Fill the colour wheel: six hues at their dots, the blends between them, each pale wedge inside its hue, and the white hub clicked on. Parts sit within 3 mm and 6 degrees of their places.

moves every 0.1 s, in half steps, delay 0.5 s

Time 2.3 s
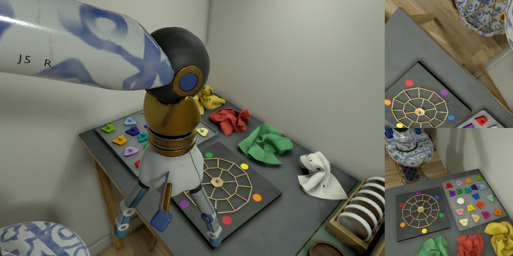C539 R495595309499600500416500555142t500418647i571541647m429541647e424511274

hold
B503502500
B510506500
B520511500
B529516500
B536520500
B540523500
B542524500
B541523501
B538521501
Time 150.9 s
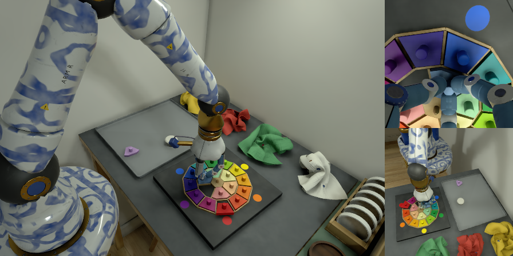C539 R514646374500600499549501587007t500488646i510505646m490506646e462524356

Rt500504498i495497497m505497497
R500500500t500499500i499500500m501500500
Ri501500500m499500500
Rt500498500i501501500m499501500
Rt500498500i502501500m498501500
hold
Rm498501500
R500498500t500499500i502501500m497501500
R500488500t500498500i502501500m497501500
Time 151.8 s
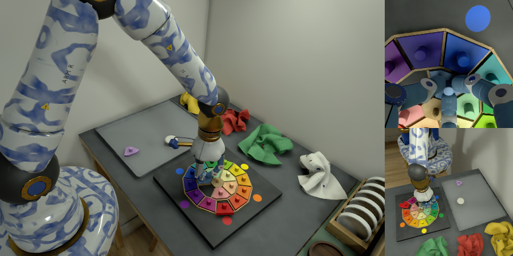C539 R514647374500600499549501587011t500486646i512507646m489507647e461524357

R496476502t500498500i502501500m498501500
R477462510500496500500t500498500m498501500
R452456521500490500500i501501500m499501500
R426468531500486500500
R412488539502486501500
R404498543502484501500
R405500542500484500500
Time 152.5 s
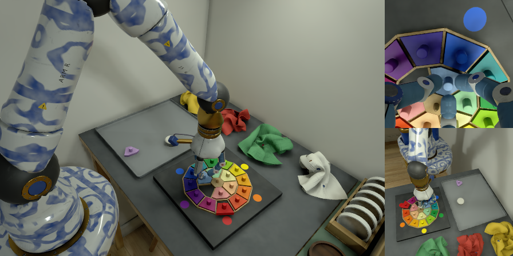C539 R513643374500600500548500588017t500483647i515508646m485508647e460523356

R404500543499484502500
R405500544500484503500
R404500543502482501500
R403500540502482501500
R410506538500486503500
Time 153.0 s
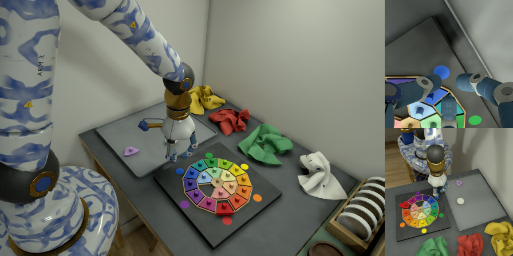C539 R491638384501600500536499593019t500482646i515509646m485509647e446516351

R424514534500488503500
R453520524502492501500
R478522511
R495514503
hold
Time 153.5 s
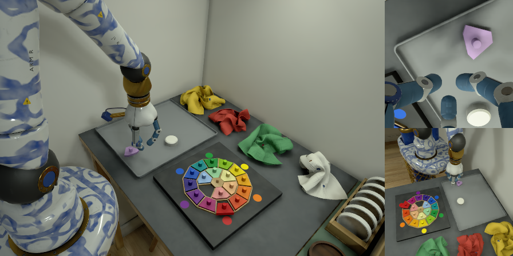C539 R463638397500600500519500598019t500482646i515509646m485509647e436514350

hold
R499510502
R497522503
R500526503
R500526500t500503500i498499500m502499500
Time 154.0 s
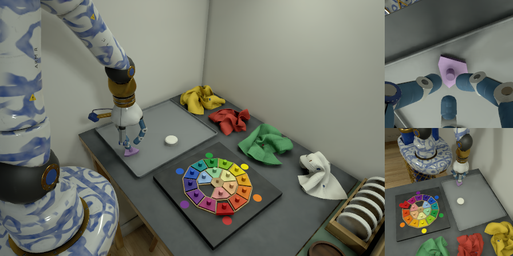C539 R456642400500600501516499599019t500482646i515509646m485509647e435515354

R500520500t500505500i496498500m504498500
R500512500i496498500
R500504500t500505500i496498500m505497500
Rt500505500i496498500m505497500
Rt500501500i498499500m505497500
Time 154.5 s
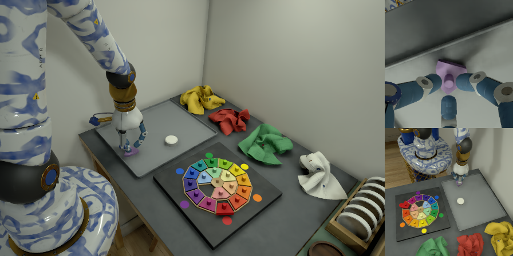C539 R456648401500600501516499599018t500483646i515508646m485509647e436517358

Rt500503498i496498497m504498497
R500498500t500506496i492495495m508496494
R500486500
R504470498500504500500
R520456488500520500500m507495496
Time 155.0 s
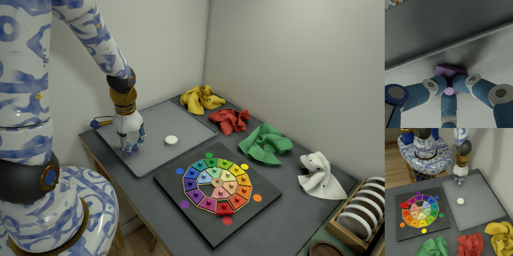C539 R456649401500600501516499599009t500488647i511507647m489506648e437518360

R539450475500536500500
R561464462499548502500t500506497i491495495m508495496
R576484453499556502500t500507497i490495495m509495495
R583496451500560500500t500508496i489494494m510494494
R581500450498558499500
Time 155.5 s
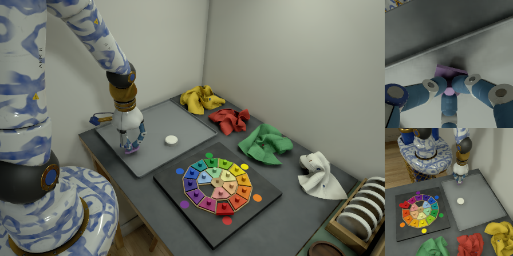C539 R457645400500600501519499598007t500489646i511506646m490506646e436517357

R581500450498558499500i490494494
R580500452498556499500
R581500450498556499500e521508515
R581500450498558499500e523510519
R581500450498558499500e531512519
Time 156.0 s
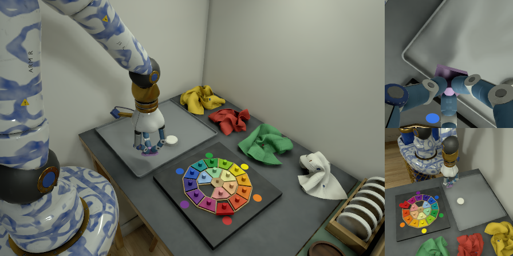C539 R477638387499600501568500573007t500489646i510506646m490506646e440514348

R580500452501556498500e535514518
R578502455501552498500
R571504457498546499500
R551508469498530499500
R529512483500512497500
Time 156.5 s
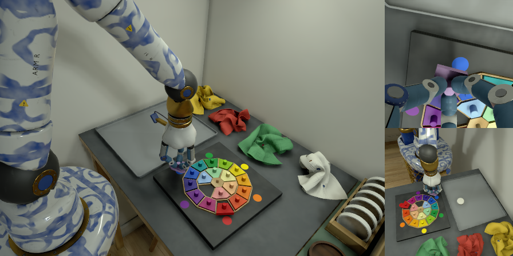C539 R500638373500600500596500526007t500489646i510506646m490506646e447517352

R515508491
R504502498500500500500
R500500500500500500500
hold
hold
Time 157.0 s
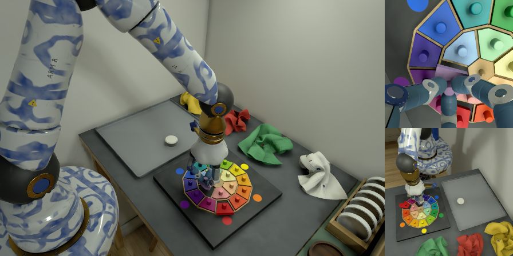C539 R516640363500600500600500492007t500489646i510506646m490506646e457521356

R497506500
R497514500
R497520500
R497520500
R499518502
R500514500
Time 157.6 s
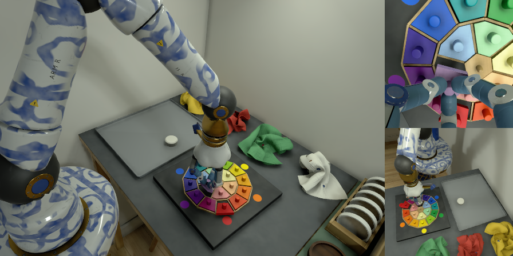C539 R516641363500600500600500492007t500489646i510506646m490506646e457522356

R500510500
R500506500
hold
hold
Rt500504498i495497497m505497497
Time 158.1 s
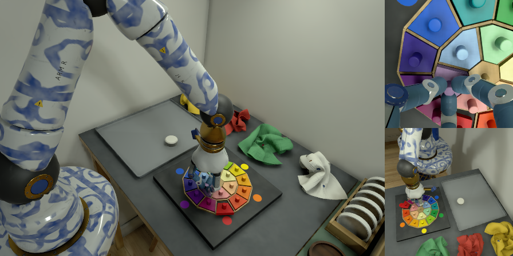C539 R516646363500600500600500492007t500489646i510506646m490506646e459523358

R500500500t500499500i499500500m500500501
Ri501500500m499500500
Rt500498500i501501500m499501500
Rt500498500i502501500m498501500
Rm499501500
Rm499501500
R500498500t500498500i501501500m497502500
R500490500t500497500i501501500
R501476498497500500500i502501500
R513456487490500500500t500498500
R526446474481500498500
R540462457476500498500m499500500
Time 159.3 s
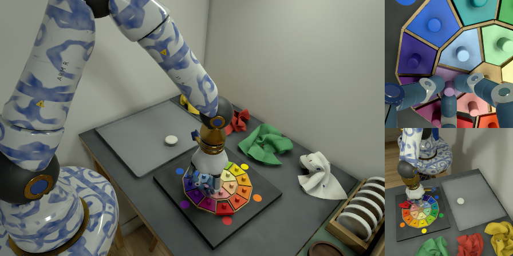C539 R516647363500600500600500492013t500486646i513507646m487507646e460524358

R549484449473500499500
R538500459483500499500
R523506475493500499500
R511504486
hold
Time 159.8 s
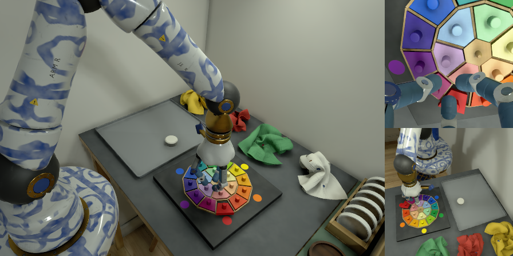C539 R521637357501599488600498492018t500483646i515508646m485509646e457523359

hold
hold
R497506497500500497500
R495514496499500494500
R497522495499500494500
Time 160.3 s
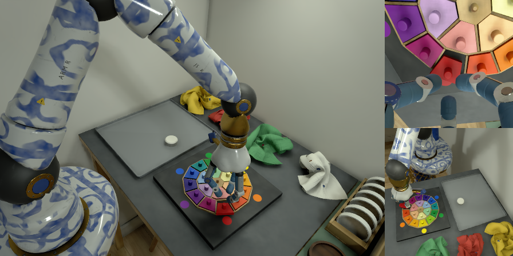C539 R527637350501598480600497493019t500483646i515509646m484509646e461526362

R498526493499500494500
R499524494500500497500
R499522494t500502500i498499500m502499500
R501516496t500504500i496498500m504498500
R501510498
Rt500504500i496498500m504498500
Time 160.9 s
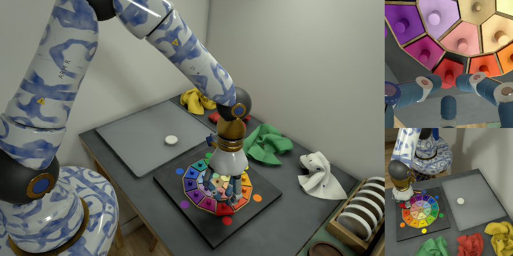C539 R526640350504598480600494493019t500483646i515509646m484509646e461526362

Rt500504500i496498500m504498500
R500500500t500504500i496498500m504498500
Rt500501499i497498498m503499498
R500498500t500504498i493496496m506496496
R500490500t500507496i490494493m510494493
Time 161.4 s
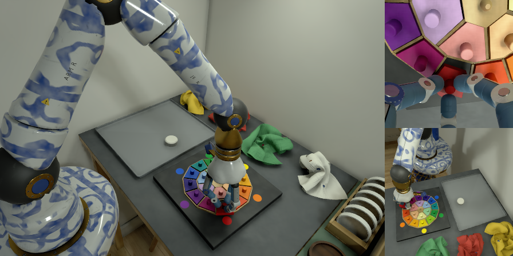C539 R526645348505598480599493492013t500486646i512507646m487507646e463528364

R498476499502498501500t500508496i489494494m511494494
R500462497510496503500
R501458498519494505500i490495494
R505474504525492507500
R508496509524492509500
